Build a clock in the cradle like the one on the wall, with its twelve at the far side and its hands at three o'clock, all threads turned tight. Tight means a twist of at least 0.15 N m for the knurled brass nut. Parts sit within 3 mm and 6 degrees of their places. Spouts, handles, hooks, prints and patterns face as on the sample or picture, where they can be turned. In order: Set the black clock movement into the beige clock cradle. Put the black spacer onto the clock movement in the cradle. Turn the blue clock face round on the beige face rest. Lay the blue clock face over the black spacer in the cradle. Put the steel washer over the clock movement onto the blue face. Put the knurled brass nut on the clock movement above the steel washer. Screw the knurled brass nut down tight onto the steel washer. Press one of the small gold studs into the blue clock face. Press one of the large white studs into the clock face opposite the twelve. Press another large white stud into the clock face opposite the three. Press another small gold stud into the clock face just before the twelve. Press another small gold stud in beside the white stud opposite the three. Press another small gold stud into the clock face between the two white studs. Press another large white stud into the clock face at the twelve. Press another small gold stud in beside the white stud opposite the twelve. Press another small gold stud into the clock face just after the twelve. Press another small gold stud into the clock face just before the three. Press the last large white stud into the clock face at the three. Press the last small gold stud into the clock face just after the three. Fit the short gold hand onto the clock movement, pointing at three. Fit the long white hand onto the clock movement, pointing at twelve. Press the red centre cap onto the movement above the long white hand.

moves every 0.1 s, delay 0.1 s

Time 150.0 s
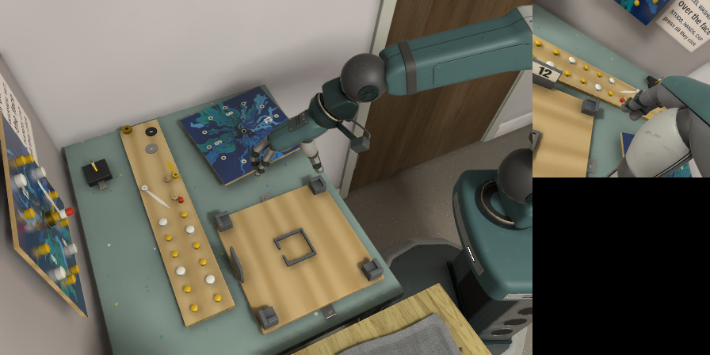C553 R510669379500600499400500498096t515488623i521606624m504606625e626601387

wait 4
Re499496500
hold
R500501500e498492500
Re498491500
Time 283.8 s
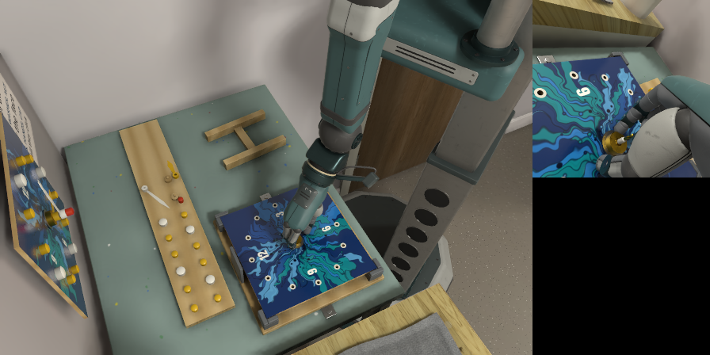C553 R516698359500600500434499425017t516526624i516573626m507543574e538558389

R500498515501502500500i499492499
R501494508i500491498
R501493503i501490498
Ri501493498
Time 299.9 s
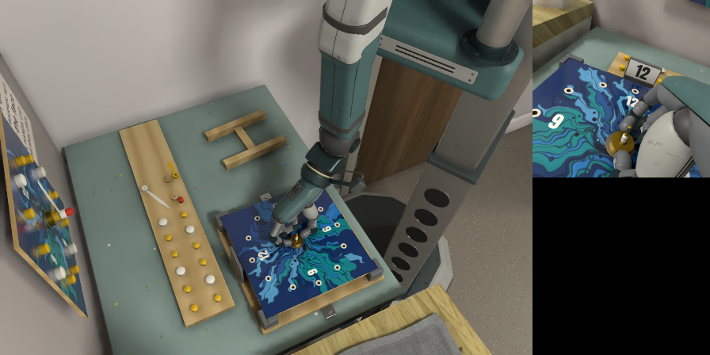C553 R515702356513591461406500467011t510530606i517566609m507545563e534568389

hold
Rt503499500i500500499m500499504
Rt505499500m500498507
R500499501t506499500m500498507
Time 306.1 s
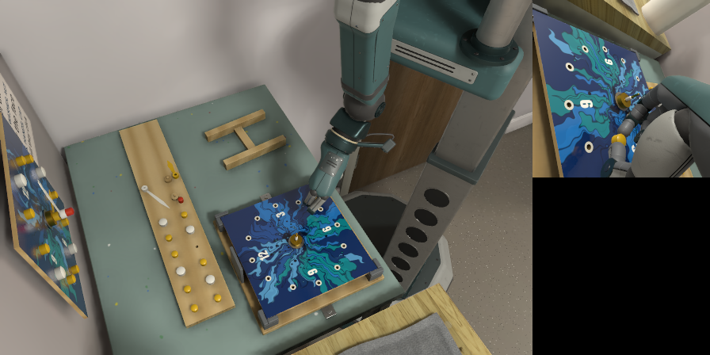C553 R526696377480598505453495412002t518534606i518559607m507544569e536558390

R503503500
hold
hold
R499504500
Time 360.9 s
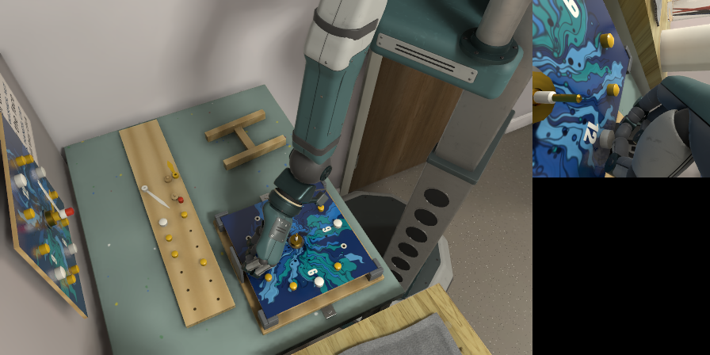C553 R489700346439580503494499400000t517540605i521550605m507543571e534570388

R503506505t501505498i499495499m500500498
R502497506t501502500i498500501m500500501
R501489507499502498500t500491502i497512502m500500504
R500482508496506496500t500488503i497515502m500500505
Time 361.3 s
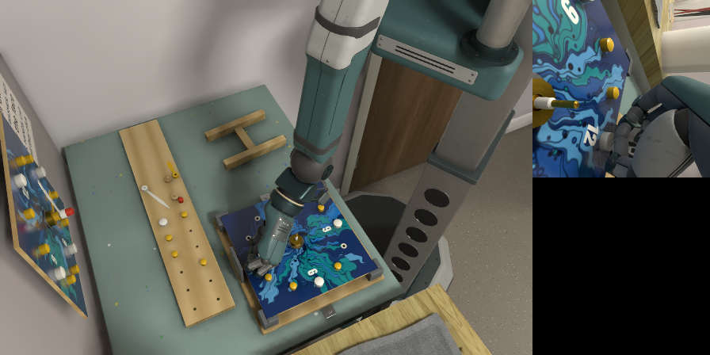C553 R490699346441580504493500400000t517540605i520551607m507543570e534569388

R499482508495510492500
R496485507494512490500t500495500
R492488506494513490500
R490492505494513490500
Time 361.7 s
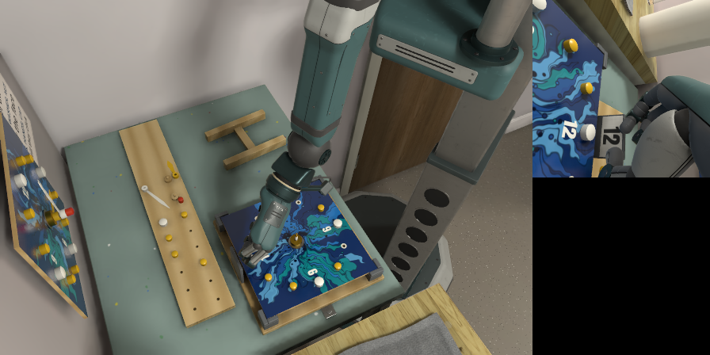C553 R490692349452587506478494403010t517529607i517565608m507543574e534561391

R489495504494513490500
R488496503493513491500
R487498503493514491500
R486500503493514491500
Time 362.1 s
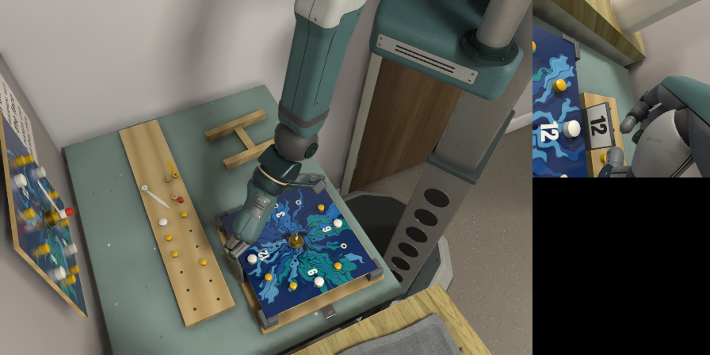C553 R485690351466594505458490410010t517529606i517565608m507543574e532559394

R486503503494514491500
R485504502494514491500
R485505501494514491500
R485507501493514491500
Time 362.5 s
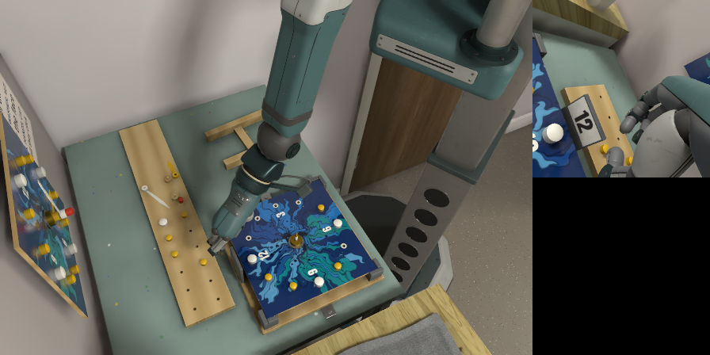C553 R479692351481598501439489422010t517529606i517565608m507543574e529560396

R484510501493514492500
R483512500493514492500
R483516498494514492500
R482520497494513492500
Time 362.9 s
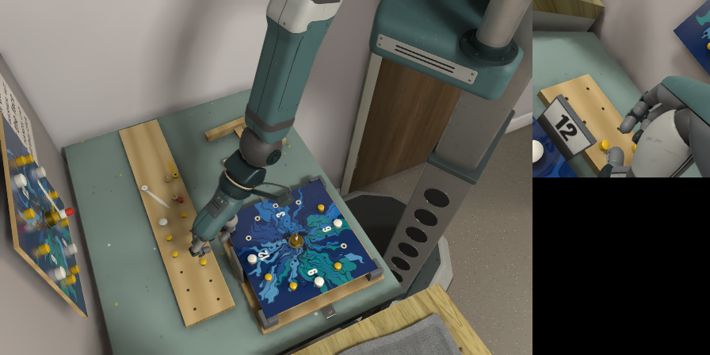C553 R473696351494600494422491438010t517529606i517565608m507543574e526566398

R484522497494512493500
R487522497495509495500
R492516497497506497500
hold
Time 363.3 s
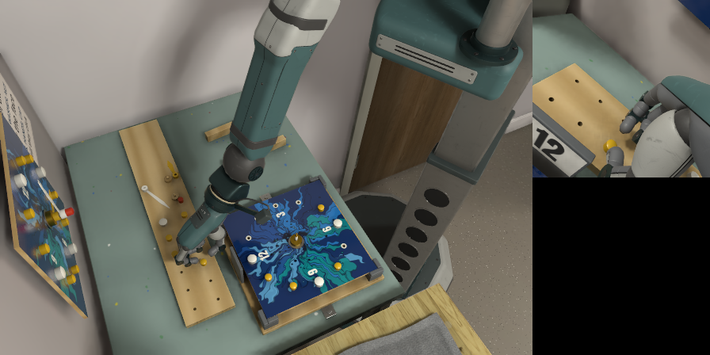C553 R467706349502599487413496451010t517529606i517565608m507543574e523577398

hold
hold
hold
R500505501
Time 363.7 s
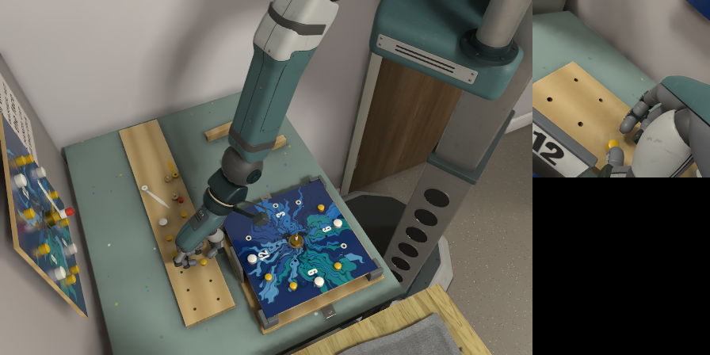C553 R467706348503599487412496452010t517529606i517565608m507543574e523579398

R500509501i500499499
R500509500t500503499i500497498m500500499
R500507500t500501500i500499500m500501500
Rt500502499i500498499m500500499
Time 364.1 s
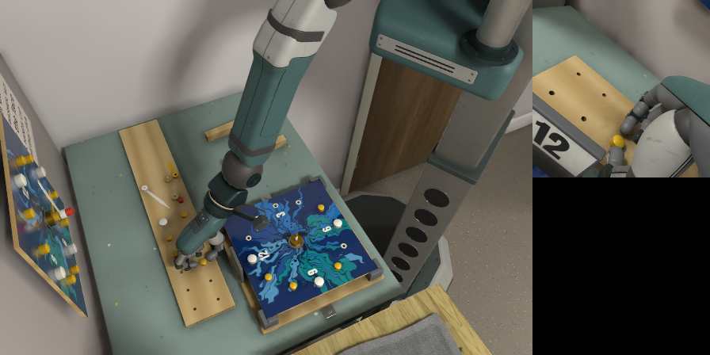C553 R467710348503599487412496452008t517530606i518564607m507543574e522581398

Rt500503499i500497499m500500497
hold
Rt501504499i501496499m500500497
R500501500t501504500i501496499m500500497
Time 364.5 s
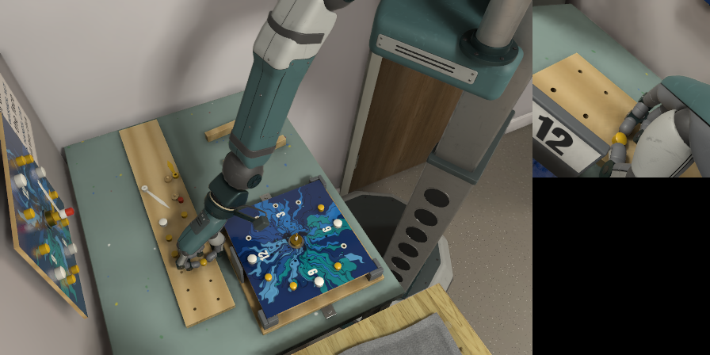C553 R467710349503599487412496452004t518533605i518561606m507543571e522582398

Rt500503500m500500497
Rm500500497
Rt500503499i500497499m500500497
Rm500500497
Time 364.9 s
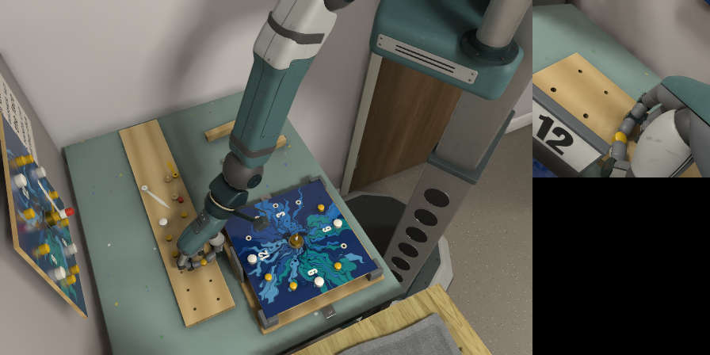C553 R467710349503599487412496452002t518535605i519559606m507543567e522582398

Rt500504499i500496499m500500497
hold
Rm500501498
R500499500t500502500i500497499
R500496500m500501499
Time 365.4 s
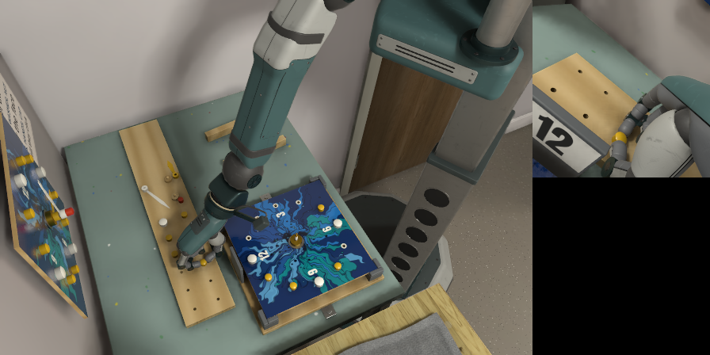C553 R467710349502599487412496452002t518535605i518559607m507544564e522582398

R500491500t500501500i500498500m500501501
R501484500m500500502
R505477500i500499500
R511471500500499500500m500499502
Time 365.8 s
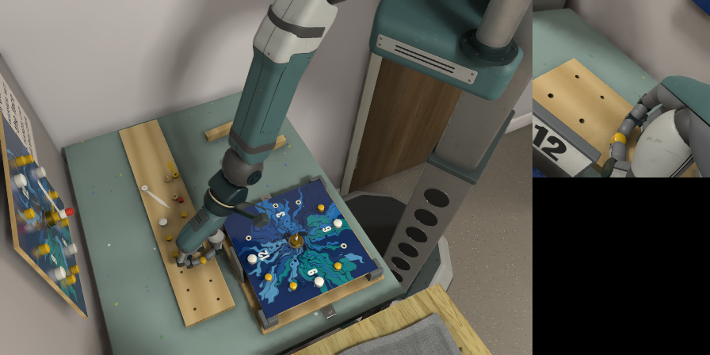C553 R467707349502599487412496452003t518534606i518559608m507545564e523579398

R521465501500498500500m500500502
R532462503500496500500t500501500m500500502
R542467503500495500500m500500502
R549476503500494500500t500502500i500498499
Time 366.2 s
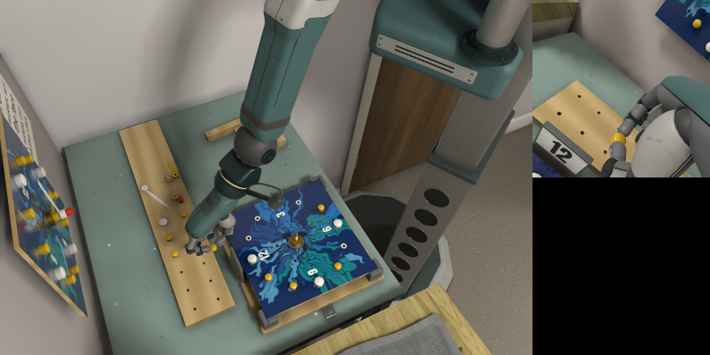C553 R476692349502599486414495450003t518534606i518559608m507544567e527562398

R554485503500494499500
R556493503501493499500
R557500503501492499500
R557506503500492500500m500500501
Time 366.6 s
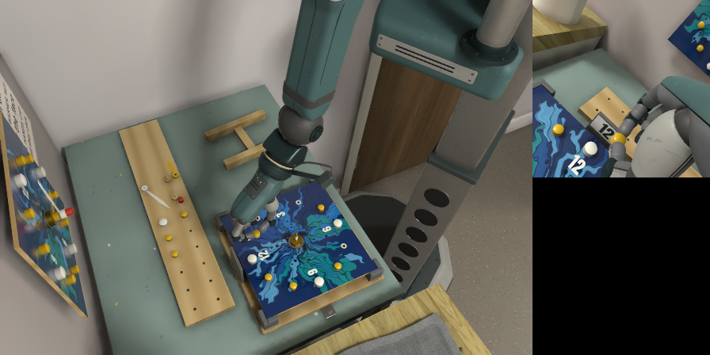C553 R498685352504599487419495442002t518534606i518559608m507544568e535550396

R556511503500491500500
R555515503500491499500
R553520503500491499500
R549524502500491499500
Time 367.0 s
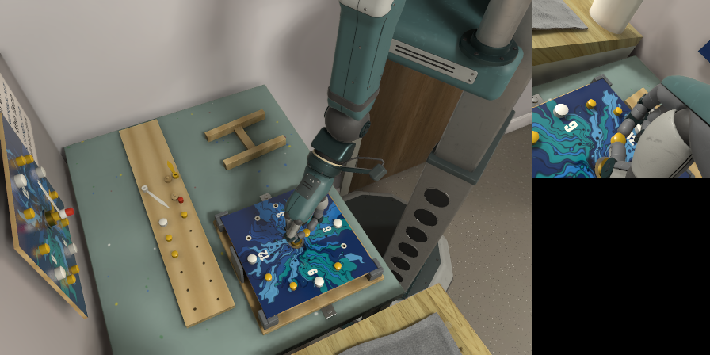C553 R521689354505599488427495432002t518534606i518559608m507544568e542551389

R538523501500493500500
R526519501500495500500
R514511501
R505503499500499500500
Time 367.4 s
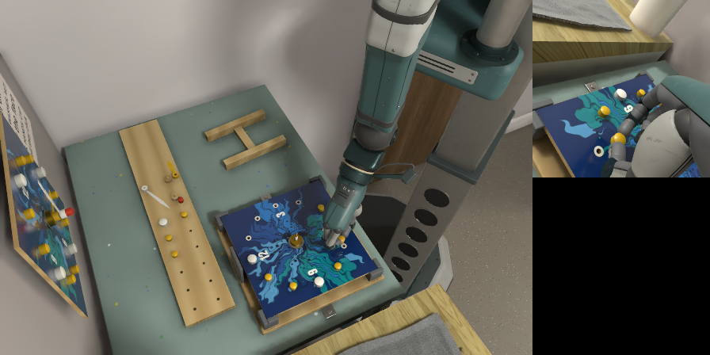C553 R537698356507599488435495424002t518534606i518559608m507544569e547560381

R501500499
hold
R500501500
R500504500
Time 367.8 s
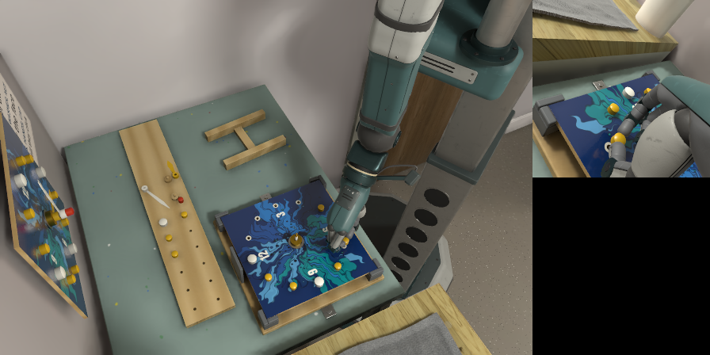C553 R539699355507599488436495424002t518534606i518559608m507544569e548561381

R500507500
R500508500
R500507500i500499500
R500504501t500501500
